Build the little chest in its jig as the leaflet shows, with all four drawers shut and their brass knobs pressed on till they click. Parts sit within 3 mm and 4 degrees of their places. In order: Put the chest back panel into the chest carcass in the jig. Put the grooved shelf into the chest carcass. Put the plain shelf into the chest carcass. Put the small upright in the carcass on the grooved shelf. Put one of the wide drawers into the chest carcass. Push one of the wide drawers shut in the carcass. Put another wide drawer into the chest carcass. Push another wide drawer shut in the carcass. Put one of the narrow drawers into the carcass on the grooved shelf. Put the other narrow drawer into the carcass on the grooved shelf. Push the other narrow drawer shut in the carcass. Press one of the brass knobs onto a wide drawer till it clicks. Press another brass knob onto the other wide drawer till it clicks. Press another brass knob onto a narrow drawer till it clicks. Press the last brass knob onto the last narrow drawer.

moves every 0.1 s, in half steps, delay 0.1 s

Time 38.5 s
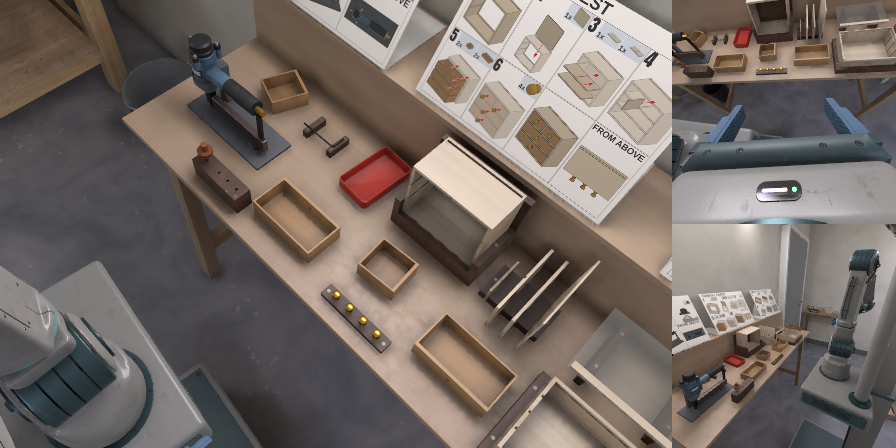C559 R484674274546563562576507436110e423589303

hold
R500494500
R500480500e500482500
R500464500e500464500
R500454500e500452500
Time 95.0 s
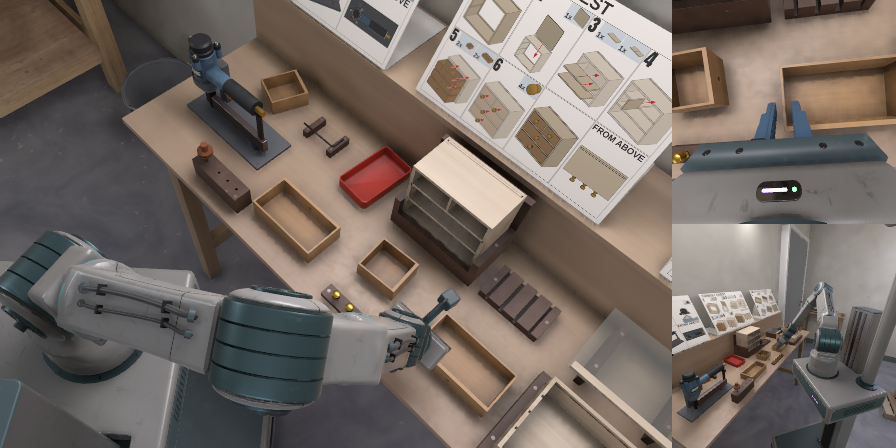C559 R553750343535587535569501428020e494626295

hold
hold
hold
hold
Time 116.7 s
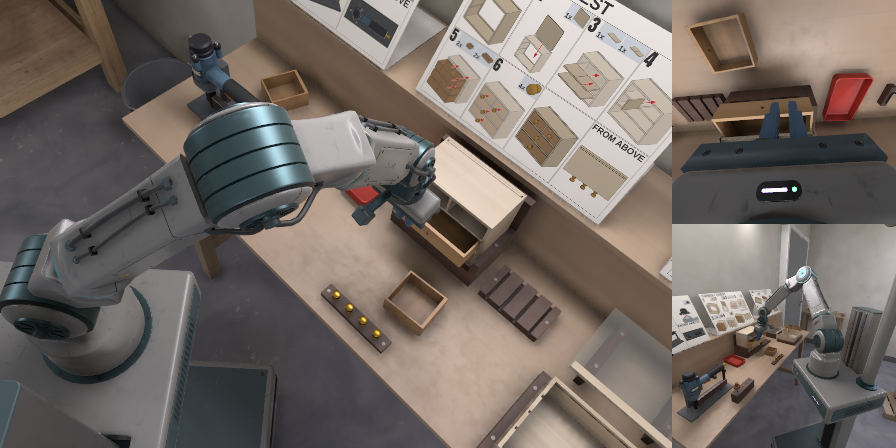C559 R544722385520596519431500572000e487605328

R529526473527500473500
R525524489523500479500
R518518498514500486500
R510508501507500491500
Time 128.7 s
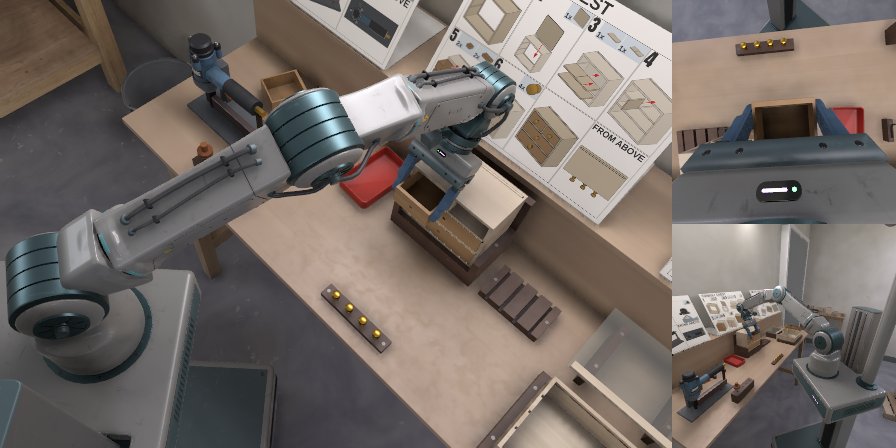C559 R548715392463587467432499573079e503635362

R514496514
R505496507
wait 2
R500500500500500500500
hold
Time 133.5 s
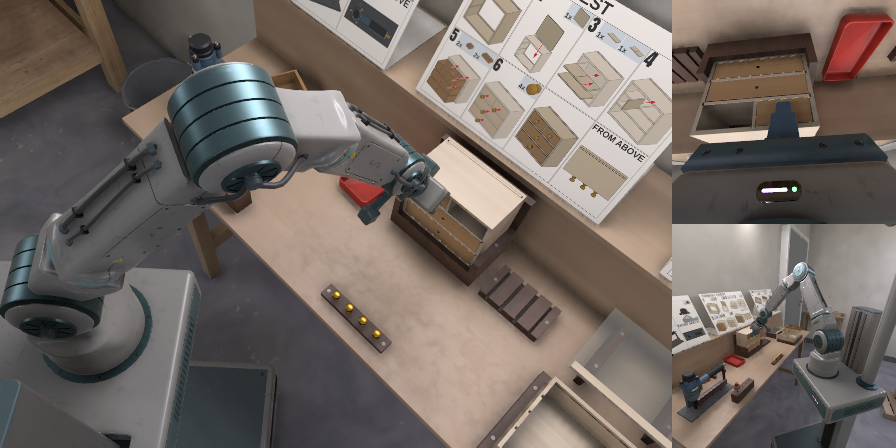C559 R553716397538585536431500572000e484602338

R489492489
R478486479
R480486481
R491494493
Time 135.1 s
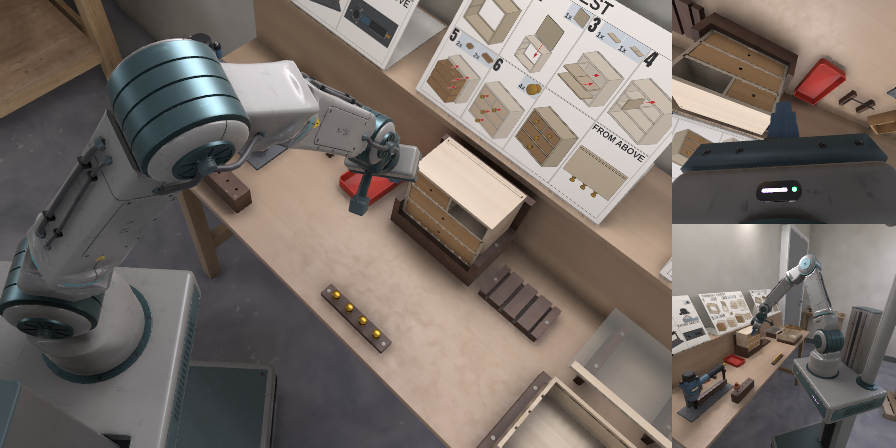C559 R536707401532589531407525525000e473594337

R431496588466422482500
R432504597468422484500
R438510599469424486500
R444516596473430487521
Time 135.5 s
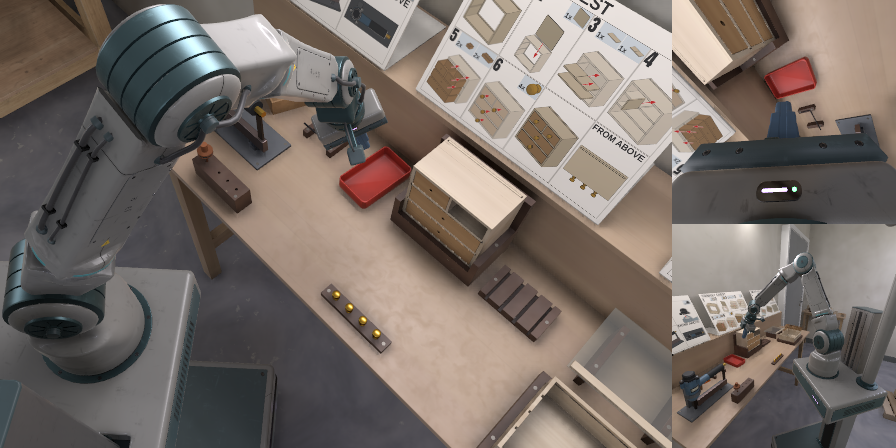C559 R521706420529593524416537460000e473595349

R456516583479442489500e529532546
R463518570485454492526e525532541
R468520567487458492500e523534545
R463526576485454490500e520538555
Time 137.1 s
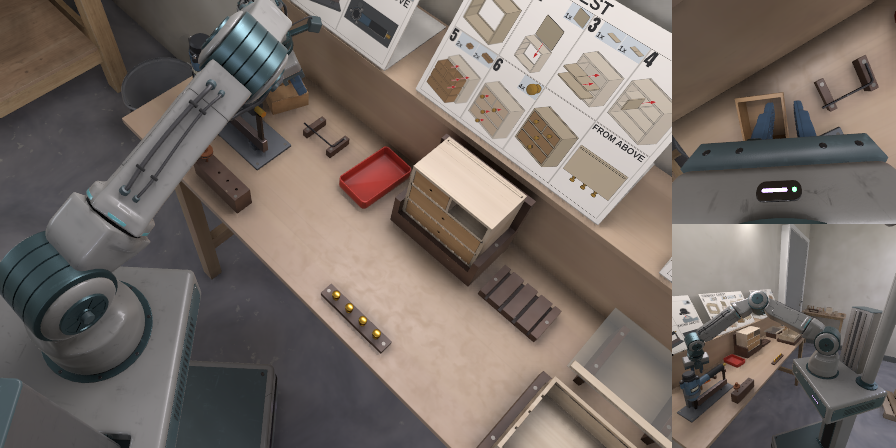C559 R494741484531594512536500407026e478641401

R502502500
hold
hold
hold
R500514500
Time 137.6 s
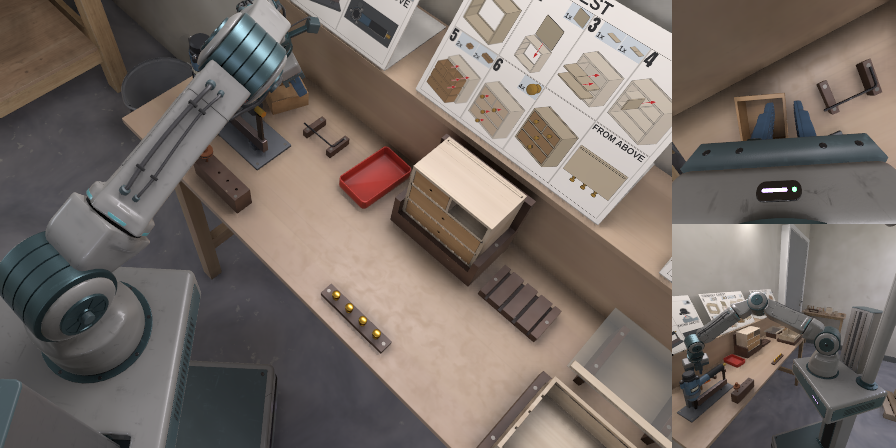C559 R494742484532594513538499408026e477641401

R500528500
R500536500
R500532500500500500494
R498530498
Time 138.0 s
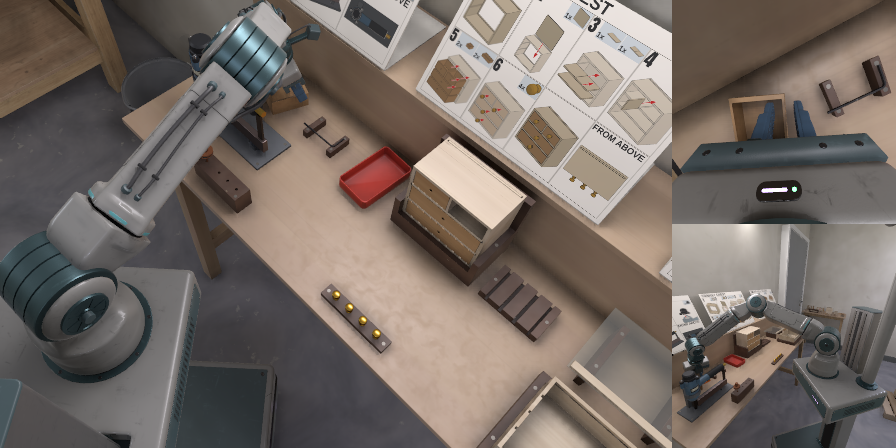C559 R494748484532594512538499408024e477645403

R500526500
R500516500
hold
hold
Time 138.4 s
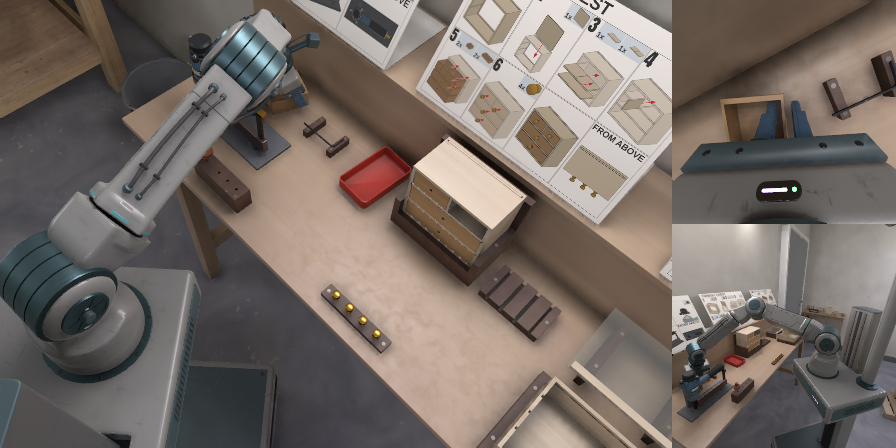C559 R494751484532594512538499408020e477647404

hold
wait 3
R500500500500500500480
hold
hold
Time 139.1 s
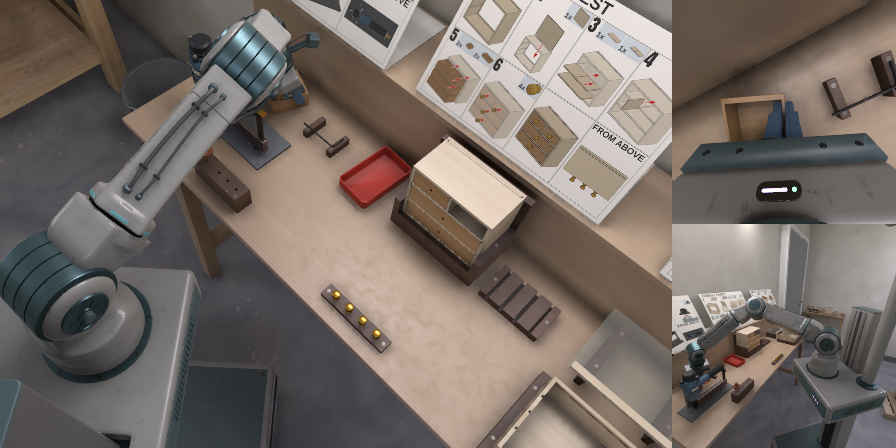C559 R494751484532594512538499408003e477647404

hold
R500490500
R500470500
R500464500
R500478500
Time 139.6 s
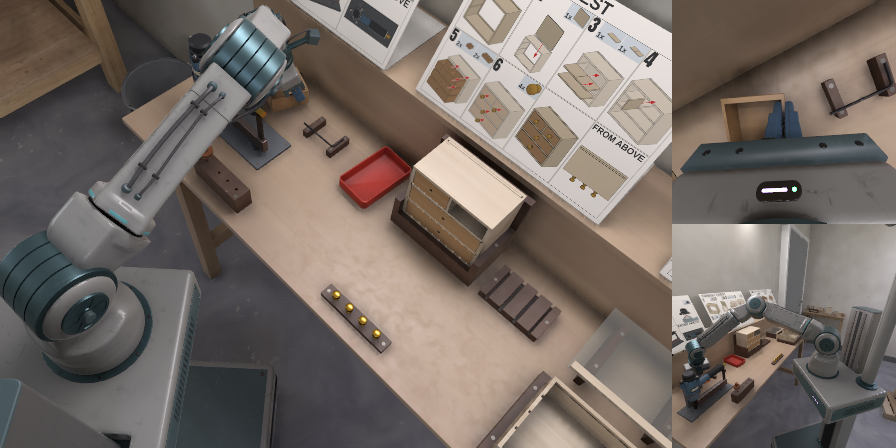C559 R494747484532594513538499408003e477644403

hold
hold
hold
R501484494500512500500
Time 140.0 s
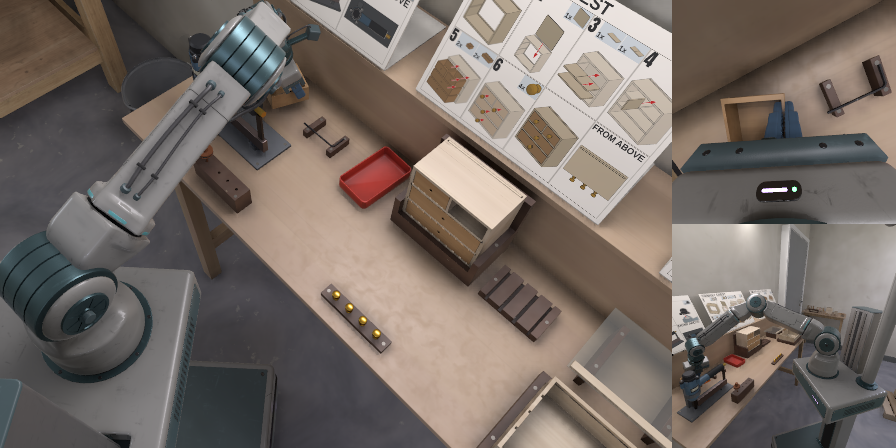C559 R494746484532594512538499408003e477644403

R502466484500526500500e499480492
R507442461500542500500
R512430435500556500500
R517426411500564500500
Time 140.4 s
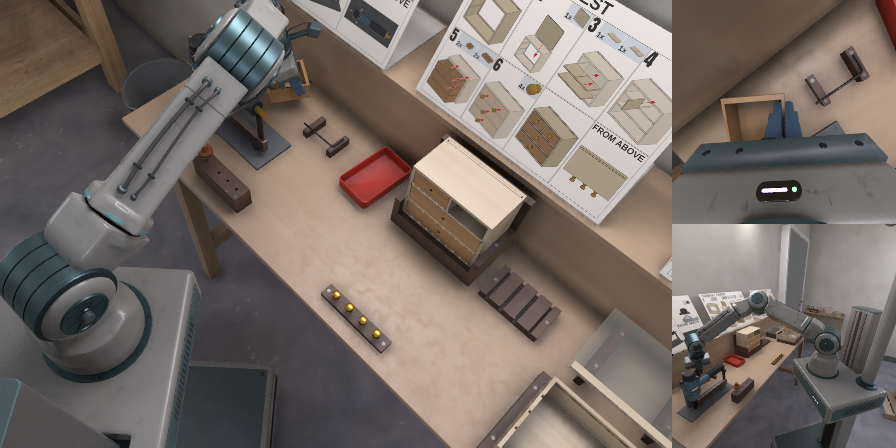C559 R495737477534594504512500401003e476636399

R519430395500566500500
R522438386498566502500
R522444382498566502500e505434438
R525452378498564500500e506438434
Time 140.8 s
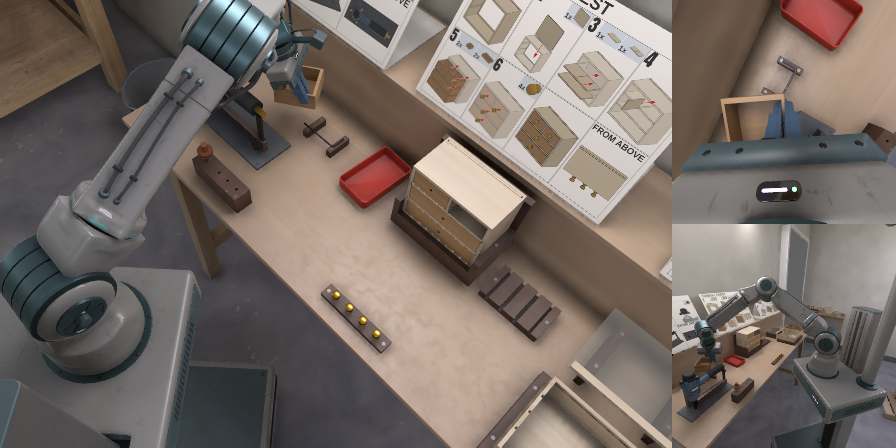C559 R499724455532594489467500405003e476620388

R525458376498562500500e504442434
R529462375498562500500e502446434
R531466377498564502500
R535470377500564500500
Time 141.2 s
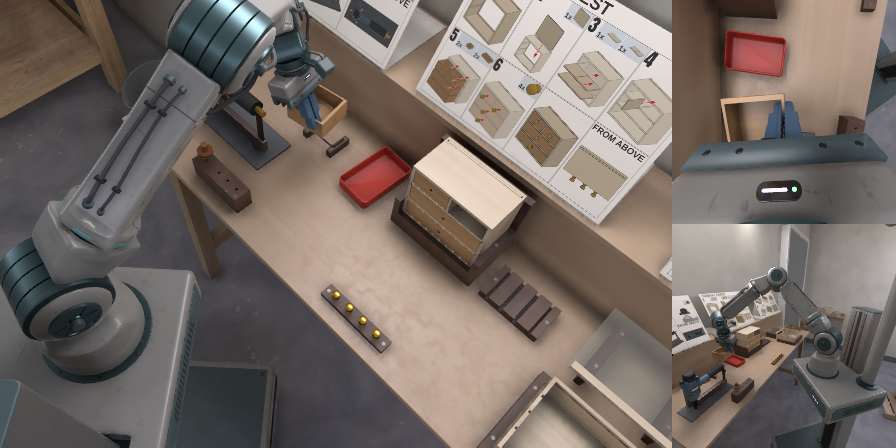C559 R504716430525594476431500428003e477609374

R539474378500564500500
R543480378498564500500
R549484381498566502500
R554488386500568502500e515488441
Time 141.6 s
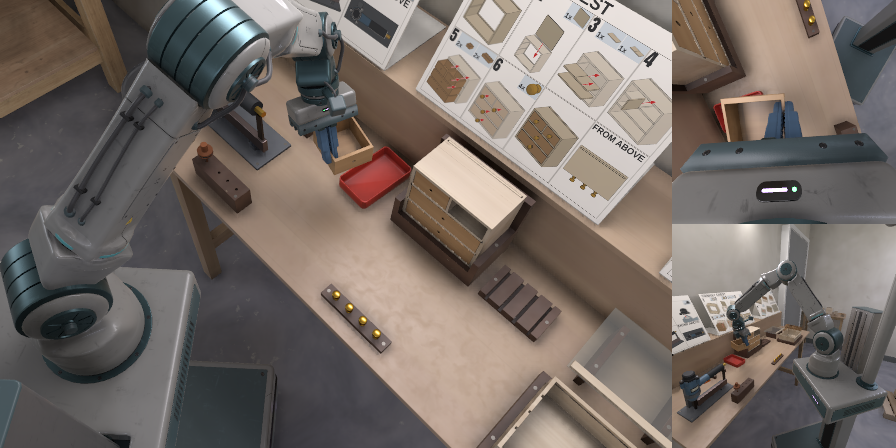C559 R511712409514594468408500460003e476603365

R560490390500568500500e523496444
R569496397500570500500
R578502407498572500500
R588508420498576500500
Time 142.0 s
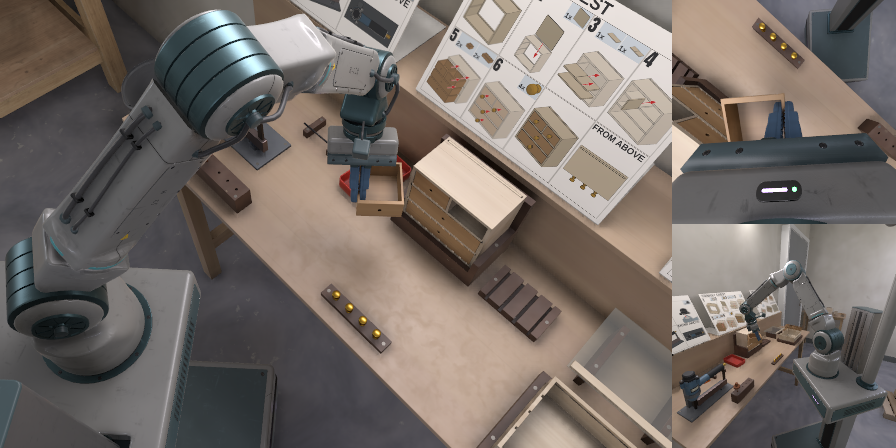C559 R525710384495594465401500515003e482603352

R596512435500576500500
R595516461500572500500
R587520482500564500500
R562518503498548498500
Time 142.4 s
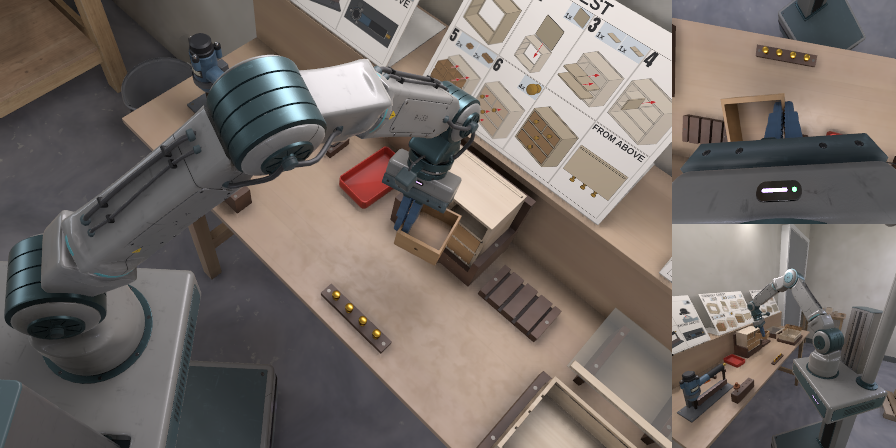C559 R544713375478593472421500561003e493614350

R537514510500532498500
R515506510500516498500
R506502503500508500500
R502500500500502500500
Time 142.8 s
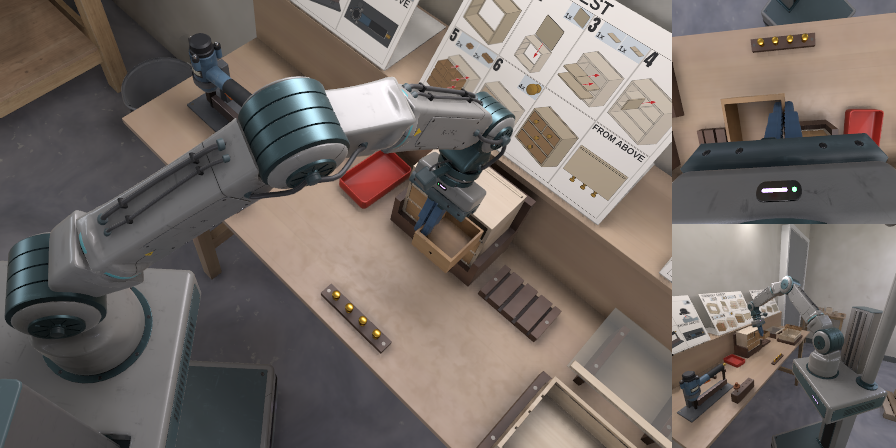C559 R549715377475594475431501573003e497620351

hold
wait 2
R502500502
R505500505
R505500507502500498500
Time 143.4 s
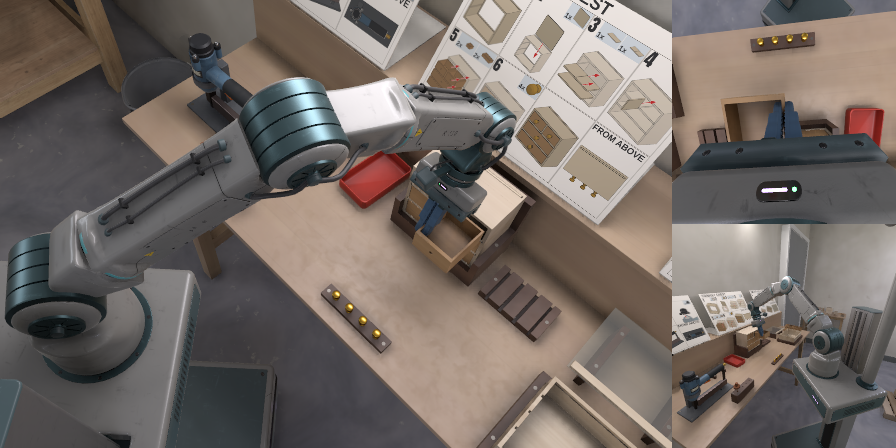C559 R549715377475594475431500573003e497620352

R505500507
R505500505
R507500507e508510499
R507500507
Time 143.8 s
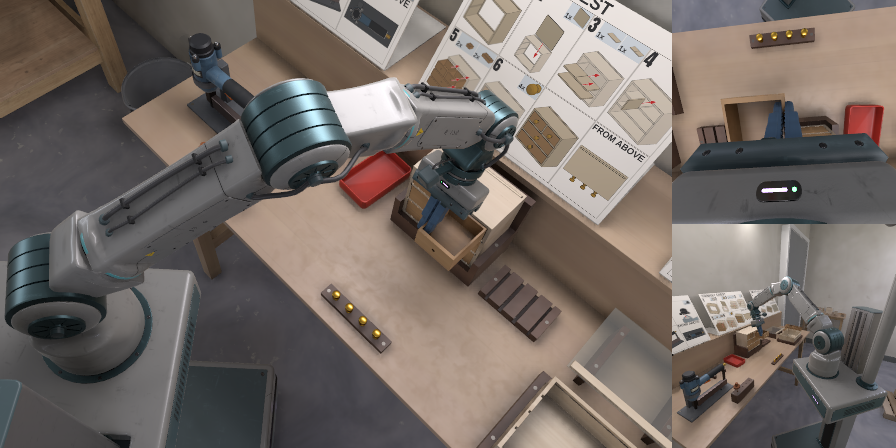C559 R551715378475594476431500573003e498621352

R507500507
hold
hold
hold
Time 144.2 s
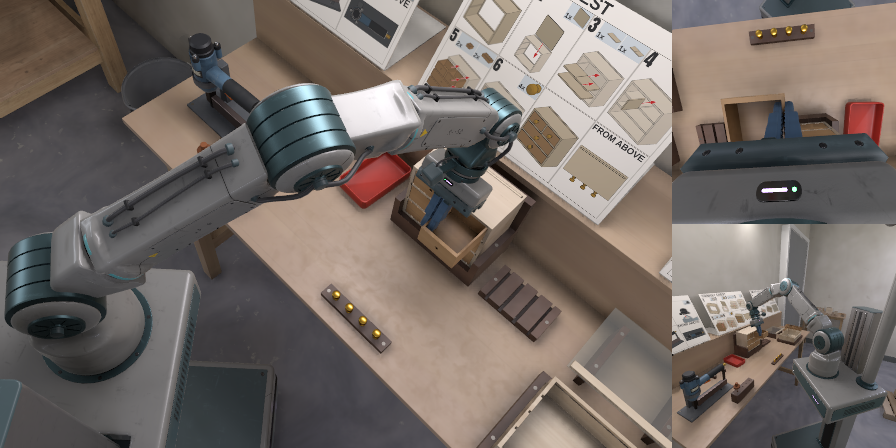C559 R552716379475594476431500573003e499622352

R507498507
R516500516
R523500523
R525500525500498500500
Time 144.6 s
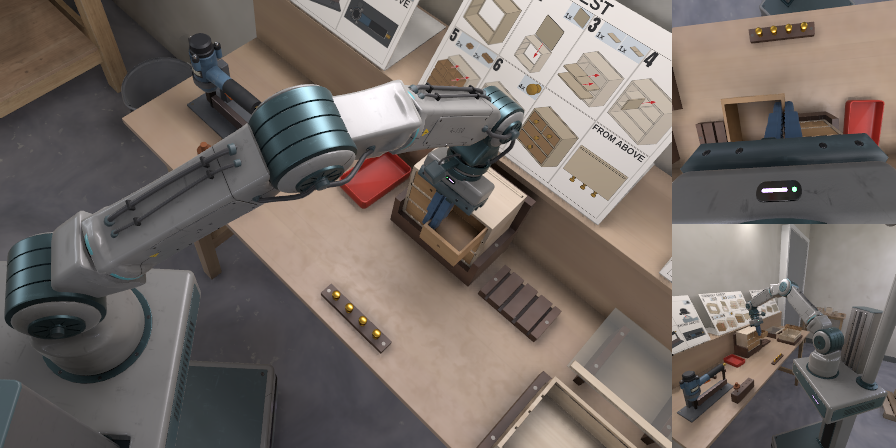C559 R554716381475594476432500573003e500625354

R523500523
R520500520
R511500511
hold
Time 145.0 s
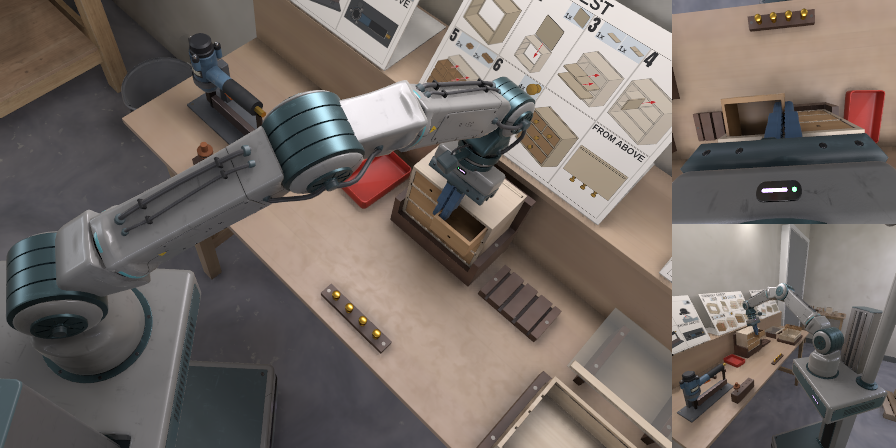C559 R559716386475594476431500572003e502631357

hold
R500500500500500500510
R500500500500500500509
hold
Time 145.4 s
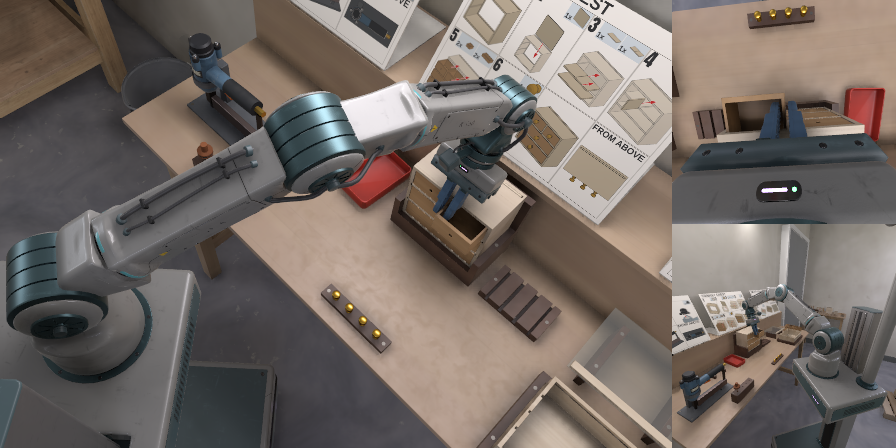C559 R559716386475594476431500572013e502631357

hold
R500496500
R500480500
R500464500
R500462500
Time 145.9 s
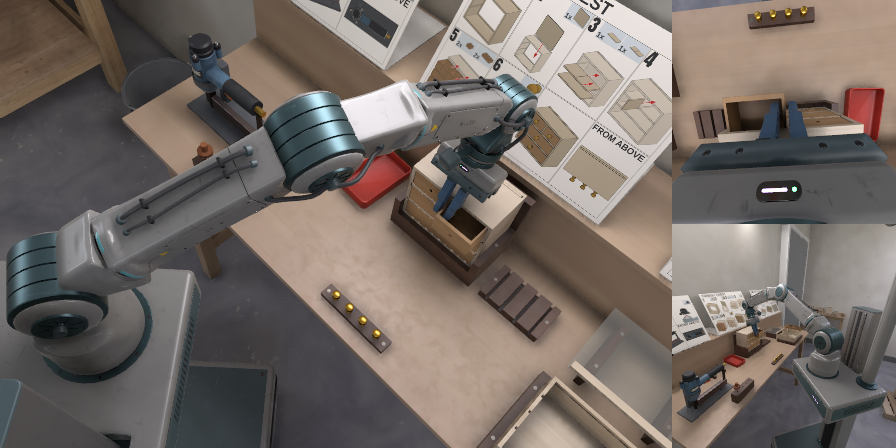C559 R559713386475594476431500572012e501629357

R500472500
R500486500
R498494498502500496500
R493496489511500489500
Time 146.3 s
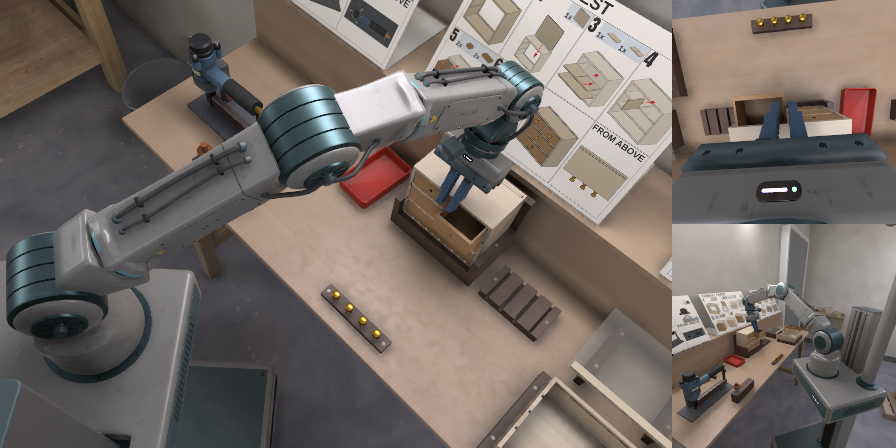C559 R559708386475594476431500572012e501628357

R487494476520500480500
R483498460532500468500
R482506449541502459500
R487510454539502460500
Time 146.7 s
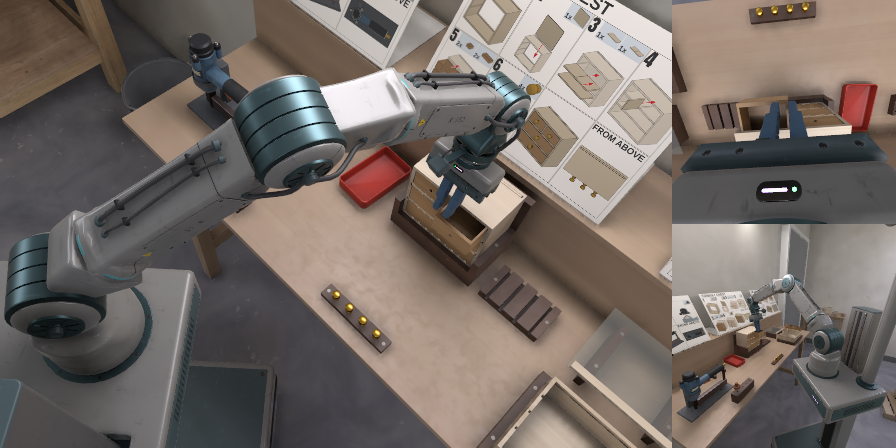C559 R557708382488599488431500572012e494615348

R496512467532500468488
R504518480530498469500
R508524481532500468500e482484433
R510524483532500466500
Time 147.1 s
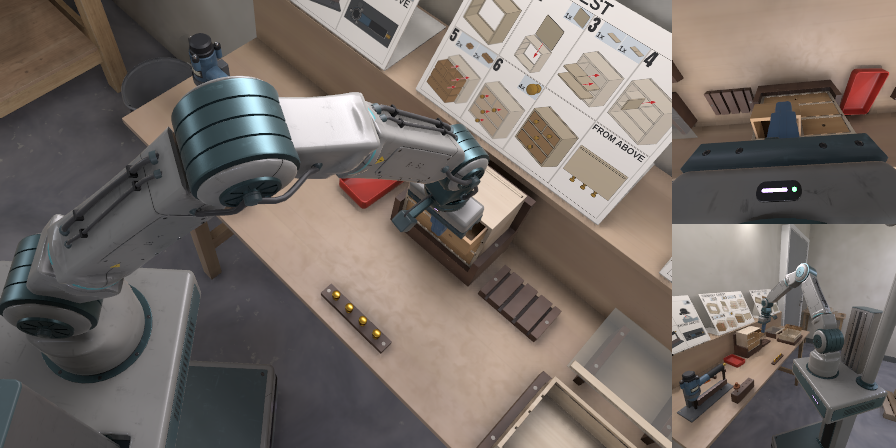C559 R555711374513598513431500572000e484602333

R513522492532500468500
R514516500525500475500
R510510503518502482500
R505506505511500489500
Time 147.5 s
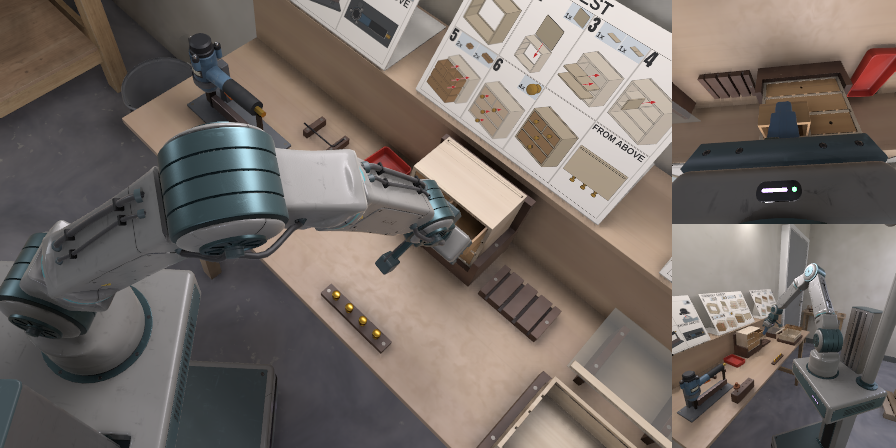C559 R557715372534588532431500572000e484602320

R503504504
R511502507
R518500516
R523500527
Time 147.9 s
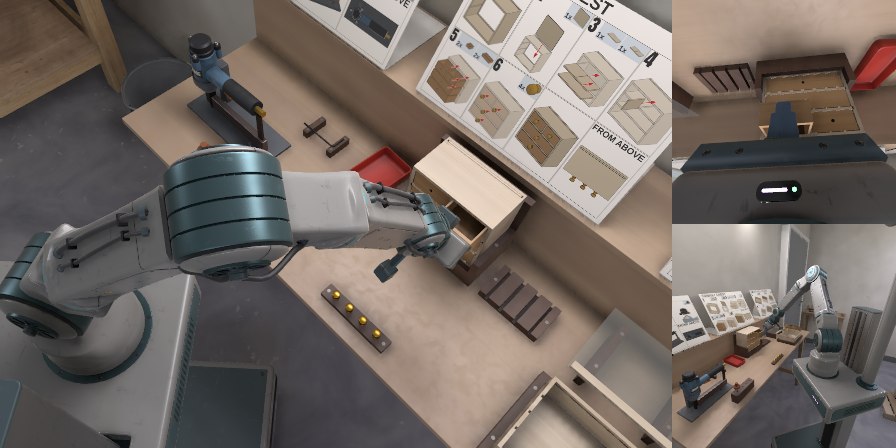C559 R559716373538585536431500572000e485604318

R529500528
R531500530
R527500527
R522500521
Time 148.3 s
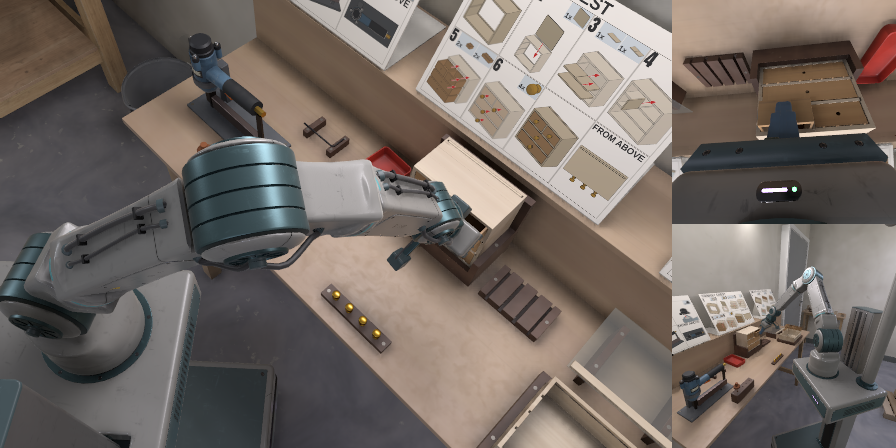C559 R565716379538585537431500572000e489607323

R516498516
R509498509
R503500504
hold
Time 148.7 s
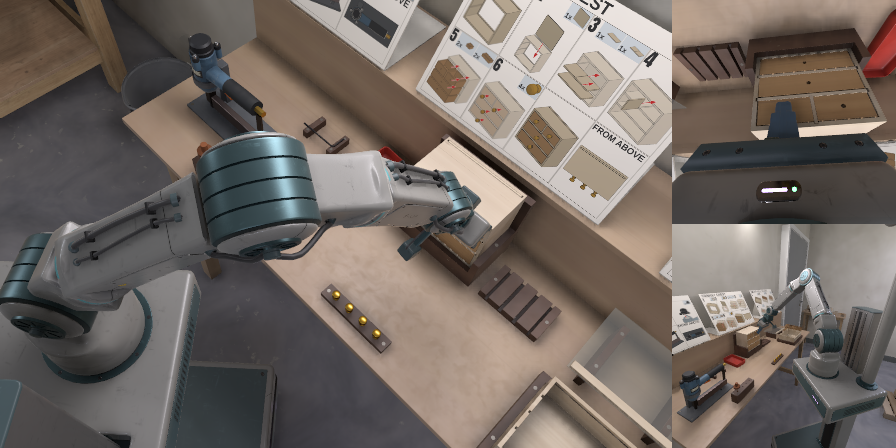C559 R568716382538585536431500572000e490608325

hold
R487492488
R476486479
R478488479
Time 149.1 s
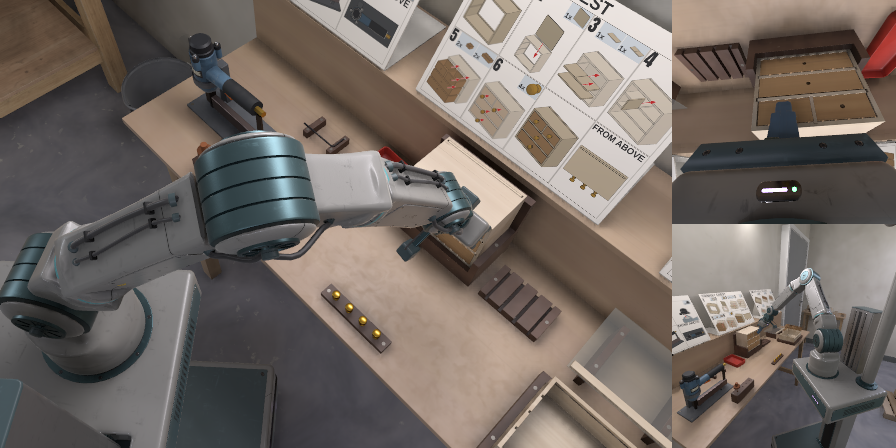C559 R566715380538585536431500572000e488607323

hold
hold
hold
hold
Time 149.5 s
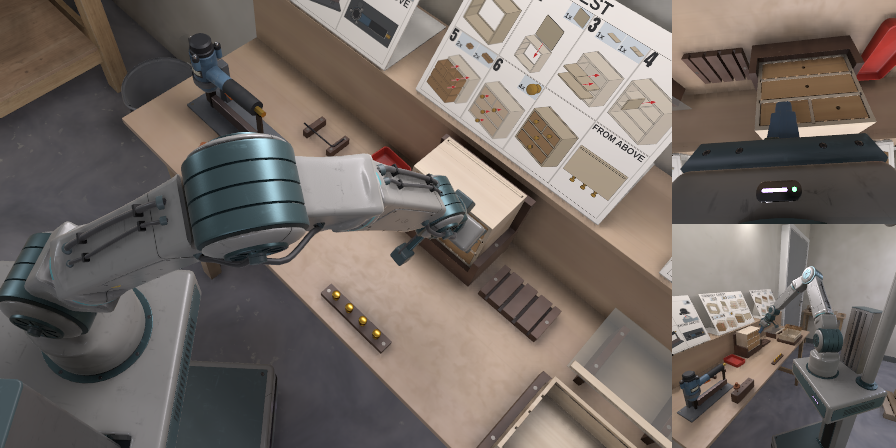C559 R564715379538585536431500572000e487606322

R489494493500506500500
R474490483500514500500
R443492471500530500500
R418502462498544502500
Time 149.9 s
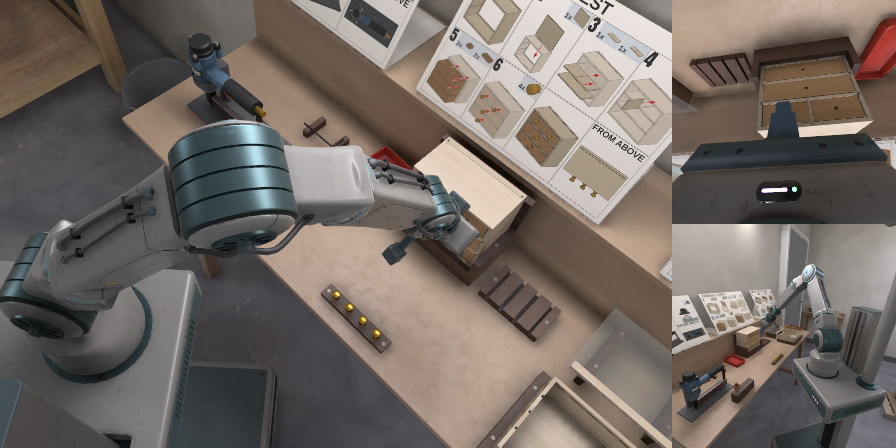C559 R561713377540585534436500577000e485603323

R402518460498552502500
R404528462500550502516
R423530471500540502500
R446526479498530502522
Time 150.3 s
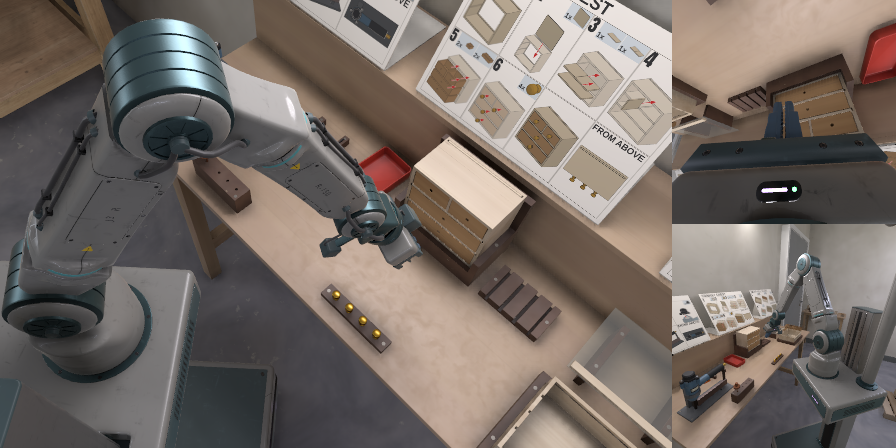C559 R541718369549585517468499595016e470592343

R455526487498524502500
R451534486500526502500
R434554482500536502500
R418574480500546502500
